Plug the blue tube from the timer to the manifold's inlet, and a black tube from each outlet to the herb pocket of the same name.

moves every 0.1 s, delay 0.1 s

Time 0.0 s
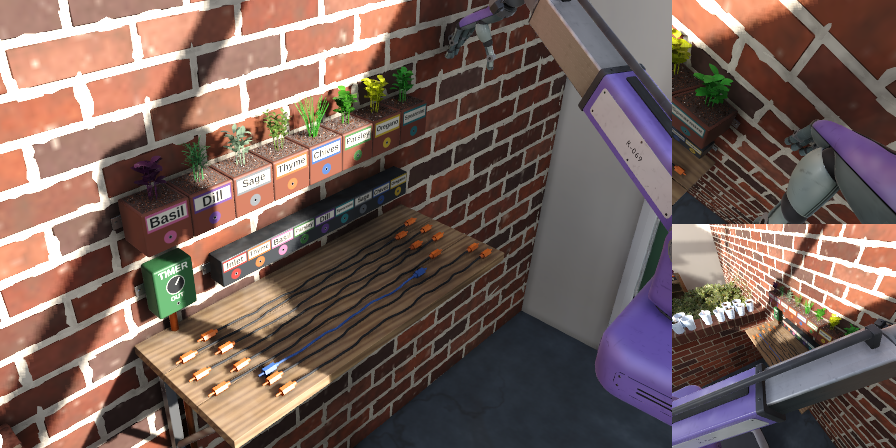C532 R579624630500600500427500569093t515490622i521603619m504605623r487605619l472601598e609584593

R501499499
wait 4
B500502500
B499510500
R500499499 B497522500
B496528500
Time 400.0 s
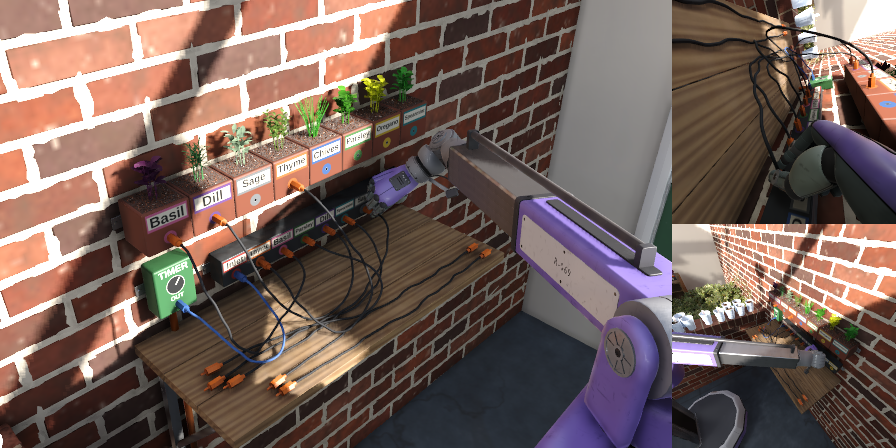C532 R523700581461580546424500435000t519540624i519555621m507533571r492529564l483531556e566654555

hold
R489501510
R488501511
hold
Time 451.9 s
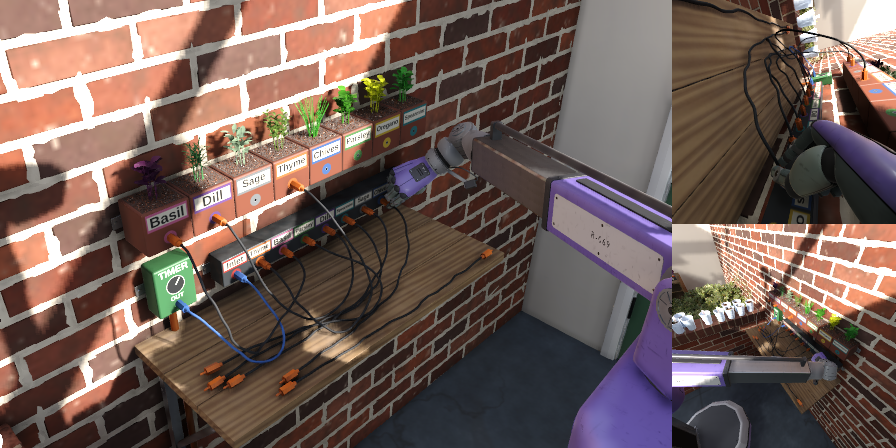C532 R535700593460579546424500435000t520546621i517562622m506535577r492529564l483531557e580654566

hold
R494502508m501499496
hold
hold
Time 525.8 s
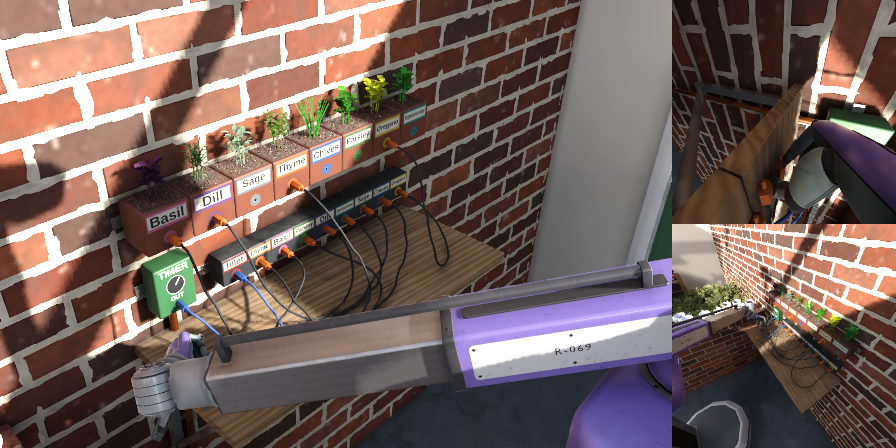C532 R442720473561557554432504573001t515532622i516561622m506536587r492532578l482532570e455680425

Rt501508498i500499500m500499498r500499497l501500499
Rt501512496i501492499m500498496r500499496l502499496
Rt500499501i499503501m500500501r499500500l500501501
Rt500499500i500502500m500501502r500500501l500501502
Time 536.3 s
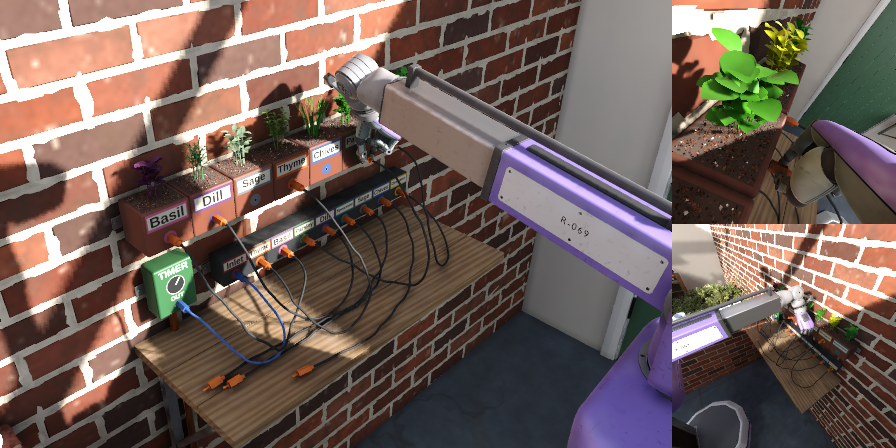C532 R516656565474596507578517560000t512541620i516563622m507532570r492529565l484531557e525608524

R494501505500504499500
R495501504500502500500
Rt511525487
hold
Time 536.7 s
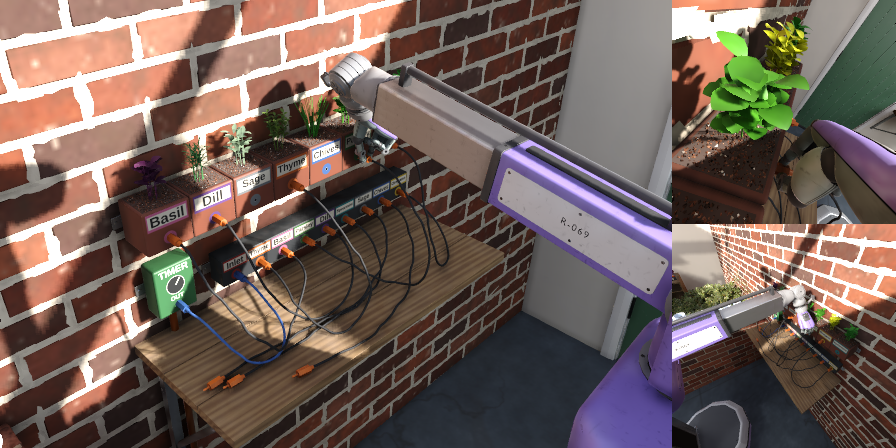C532 R515657566475597508582516555000t510542620i516563622m507532570r492529565l484531557e522608525

hold
R499500500t513523488i505472490
R501499499t513522489i505474491
R501499499t512521490i504475492
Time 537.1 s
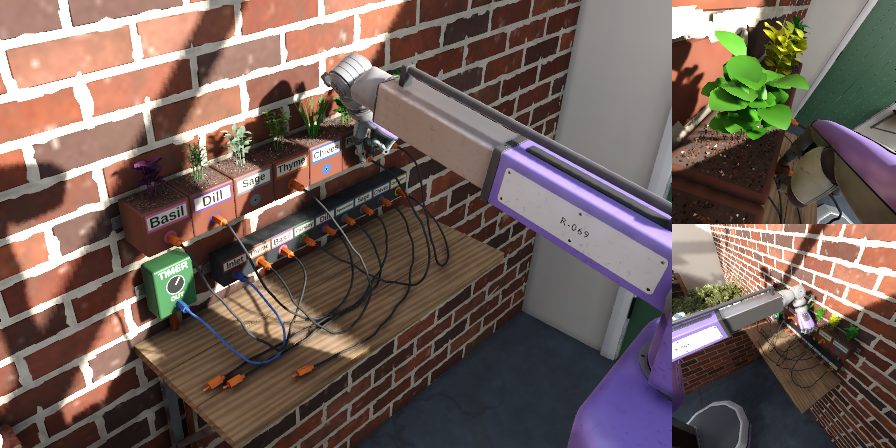C532 R515657566475596508582517555000t511541620i516563622m507532570r492529565l484531557e523608525

Rt508516493i503481495
Rt502506498i500494499r500500499l500500501
Rt498500500i497501500r500499500l501500500
Rt499500499i499501500r499500500l501500500
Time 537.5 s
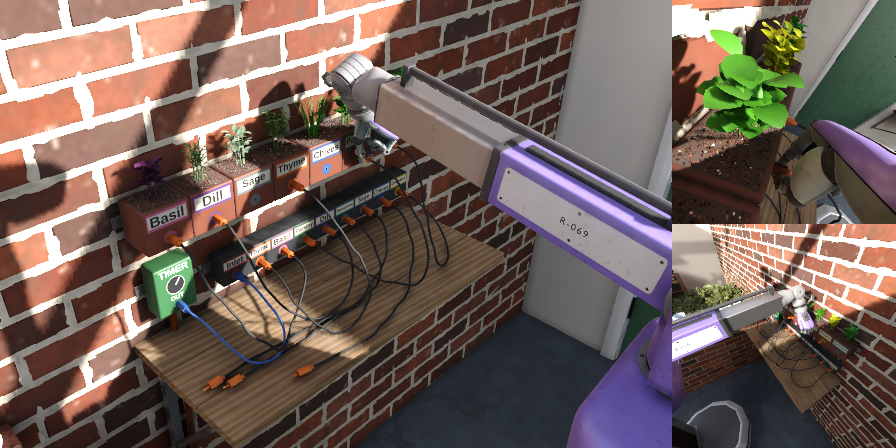C532 R515657566475596508581517556000t512539621i516563622m507532570r492529565l483531557e523608525

Rt500500499i500501500r500500499l501500500
Ri500501500r500501500l499500500
Rt501498499i499503500l500500501
Rt502491500i499507500m500500504r500500503l500500505
Rt503488501i499506500m500501507r499501507l500500505
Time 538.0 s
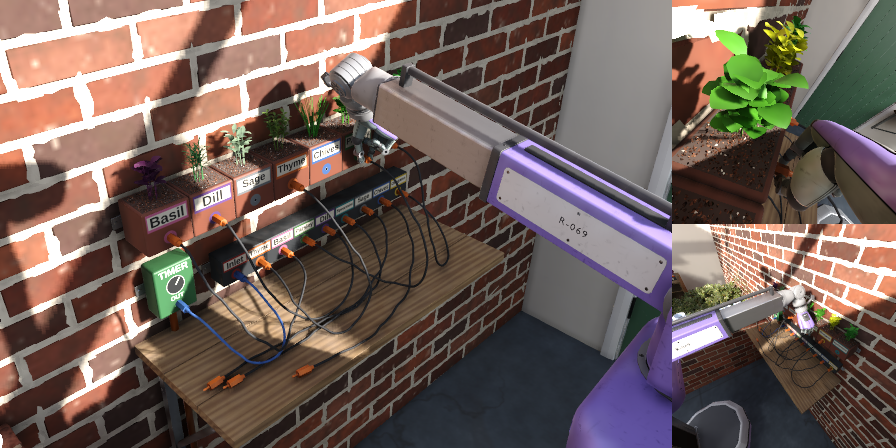C532 R515657566475596508581517556000t511538620i515566623m507532570r493529565l483531557e523608525

Rt503491502i500502500m500500509l499501509
Ri500499500m499503510r499501505l499501506
Ri500497500m499502506r499502504
Rt501500500m500502505r500501503l500501502
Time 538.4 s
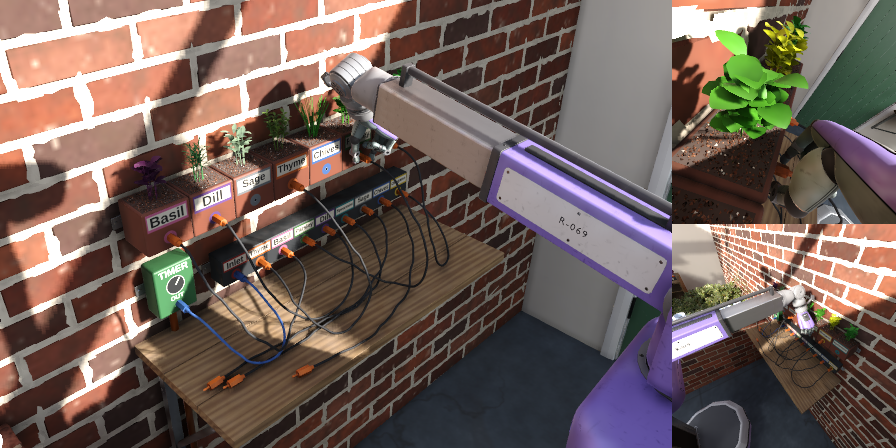C532 R515657566475596508581517556009t514527622i515570623m507533579r492530573l482531564e523608525

Rm500501503r500501503l500501502
R502499499501500501500m500501503l500501502
R505499496505496505500m500501503r500500502l500501505
R508499493509492509500m500501503r500500502l500500504
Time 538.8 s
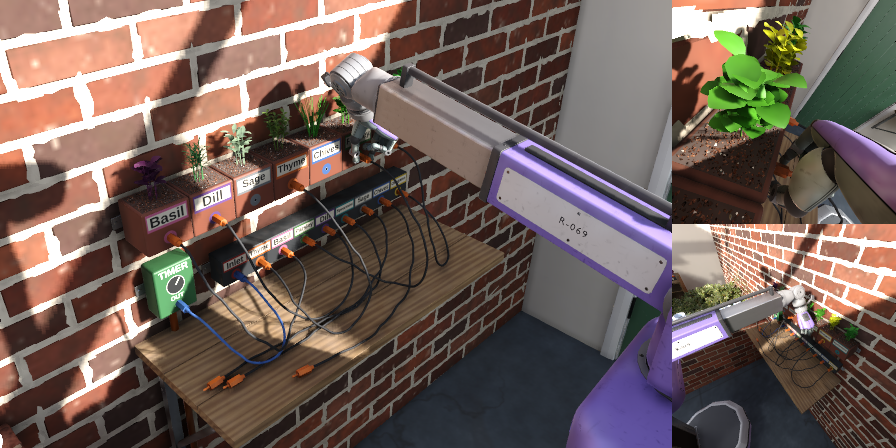C532 R515657566474596508581517556009t515527622i515568623m506535584r491531576l482532567e523608525

R511499490512489512500m500501502l500500502
R511500490514489513500l500500501
R511500490514489513500
R510500491513490512500
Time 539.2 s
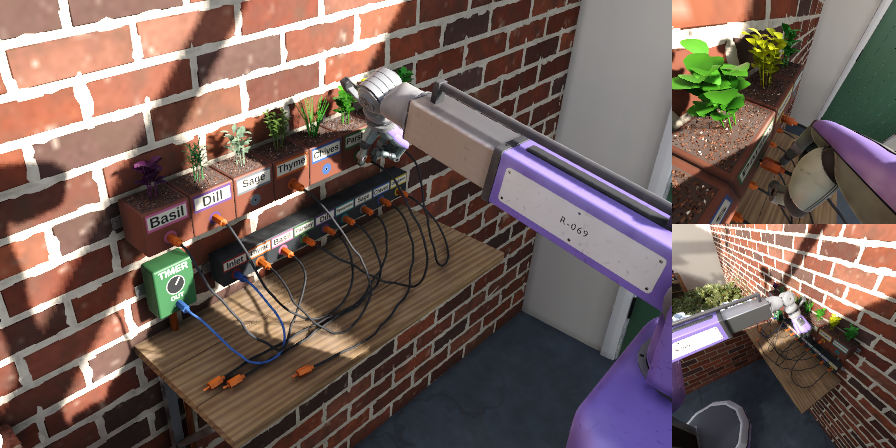C532 R517657563458589519570518569009t515528622i515568623m506536587r491531578l482532570e536611514

R508499494508493508500
hold
R501499500501499501500
hold
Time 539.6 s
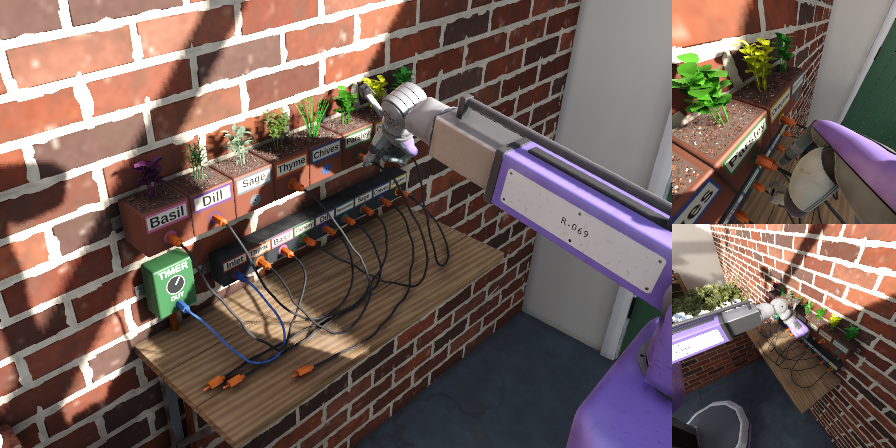C532 R519656561448582523562517577009t515528622i515568623m506536587r491531578l482532570e546615507

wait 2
R500500500
R499501501499500499500t500501500i500497499
Rt500504500i501494499
Ri501496499
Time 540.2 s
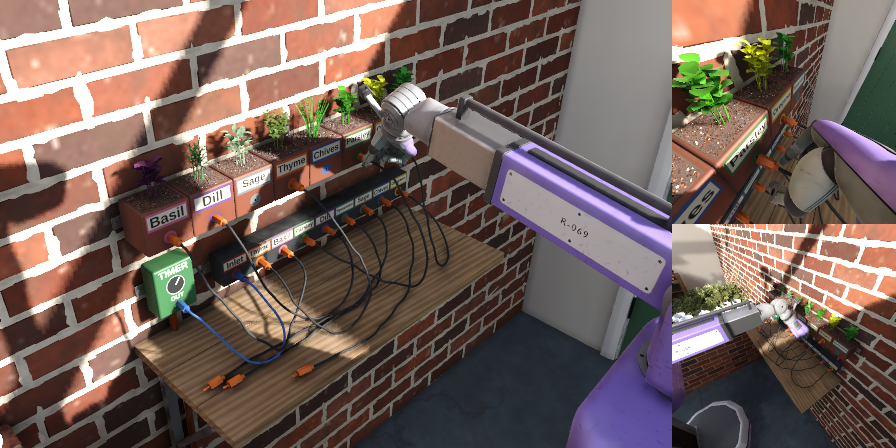C532 R519657561448583523562517577009t515528622i515567623m506536587r491531578l482532570e545616507

Rt500504500i500501500
Rt500504500
Rt500504500
Rt500504500i499506501
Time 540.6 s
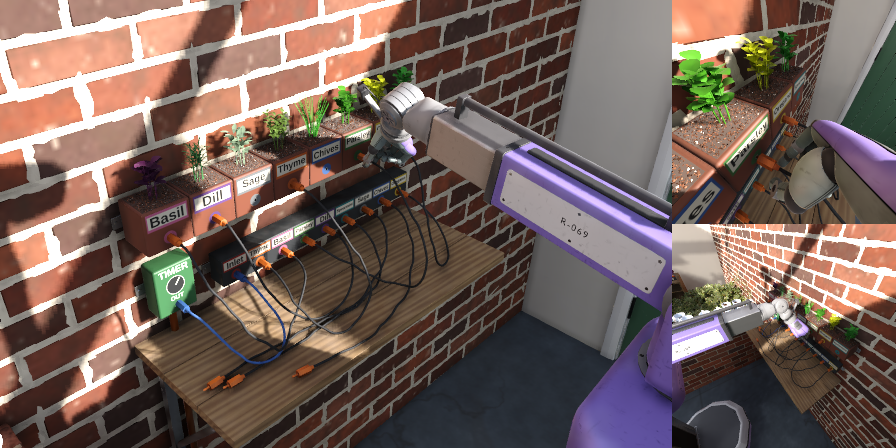C532 R519657562449583523562517577003t515532622i516565622m506536587r491531578l482532570e545615507

Rt500504500
hold
Rt500503500
Rt500503500
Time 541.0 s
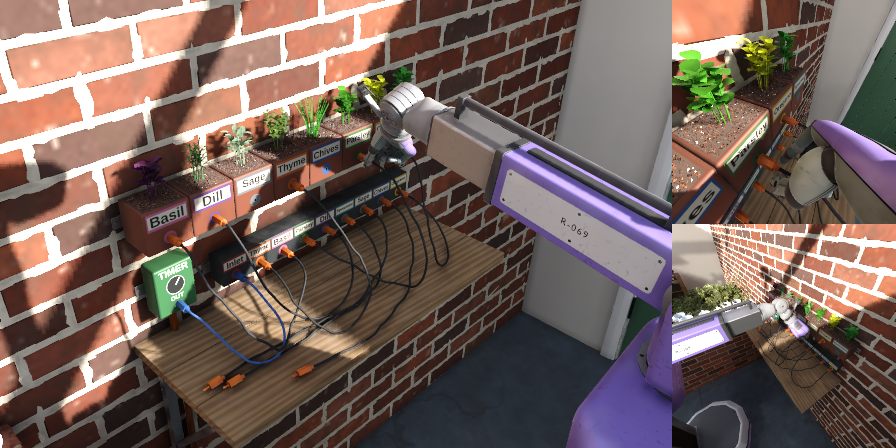C532 R519657562449583523562517577001t515537622i515571623m506536587r491531578l482532570e545615507

Rt500503500
Rt499503500
hold
Rt499503500
Rt500504500
hold
Rt500502499i500494500r500500499
Rt500505497i501491499m500498496r500499497l501500498
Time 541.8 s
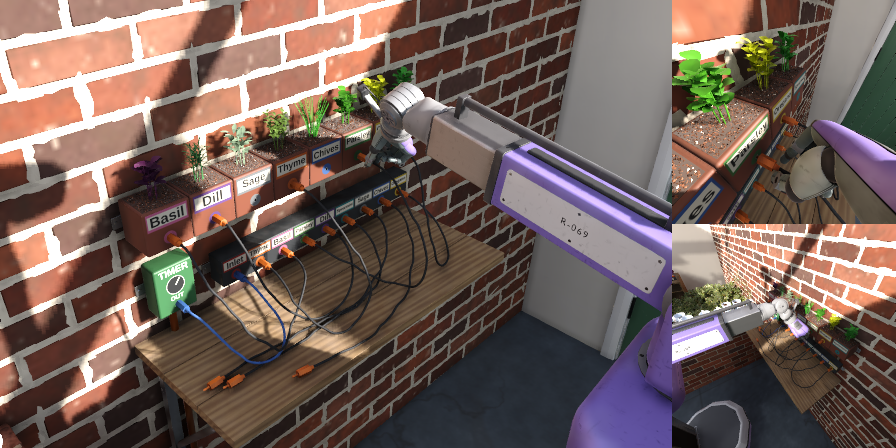C532 R519657562449583523562517577000t515540623i515571623m506537588r491531578l482532570e545615507

Rt500504499i501495499m500499499r500500499l500500501
Ri501495500
Ri500499500r500500501
Ri500501500
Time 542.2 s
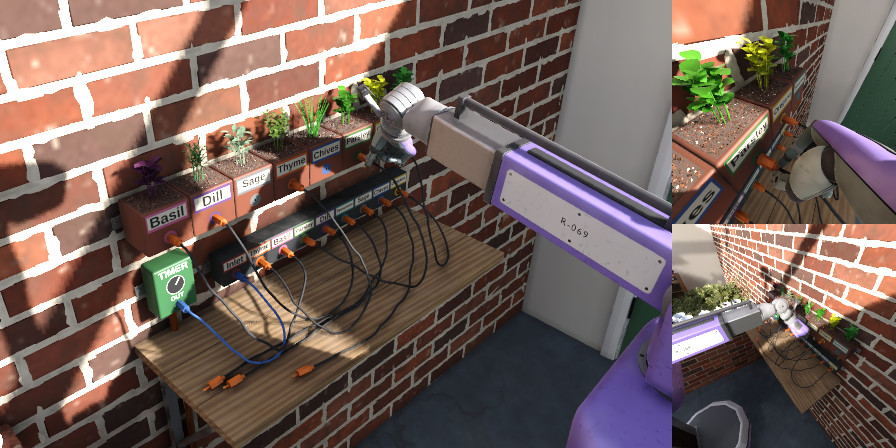C532 R519657562449583523562517577000t515541622i516563622m506537587r491531578l482532570e545615507

Ri500499500
Ri501496499
hold
hold
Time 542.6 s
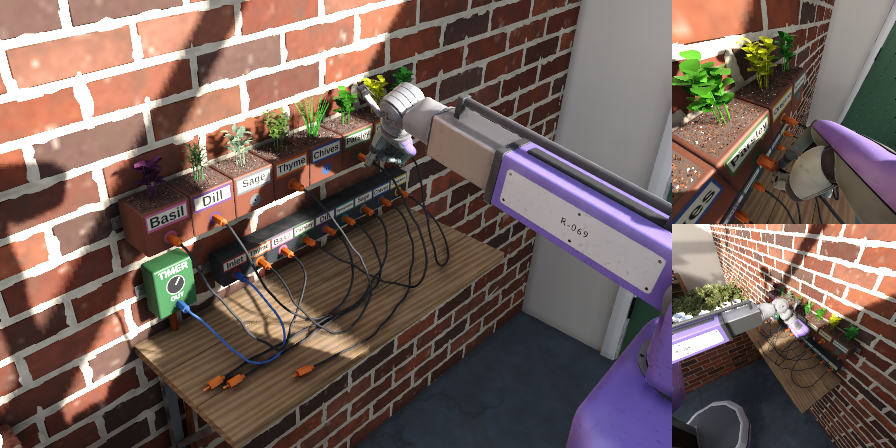C532 R519657562449583523562517577000t516540623i516561622m506537587r491531578l482532571e545615507

Rt500505497i499502500r500500499
Rt501512495i500495499m500498496r500499496l501500497
Ri500495499l502499496
Rt501510496m500498496r500499496
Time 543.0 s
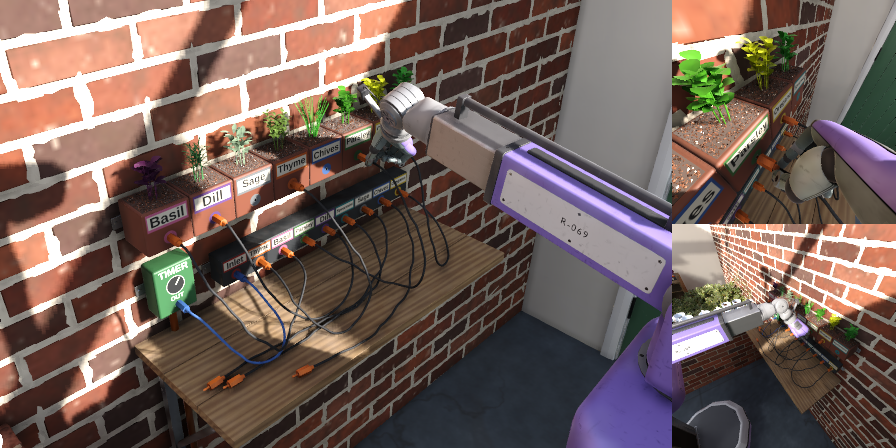C532 R519657562449583523562517577000t516542622i516561622m506537586r492531578l482532570e545615507

R500499501m500498496r500499496l502500496
R499499502i501495499m500498496r500499496l502500496
Rt501510496i501494499m501498496r500499496
Rt501512495i501492498m501498496r500499496l501499496
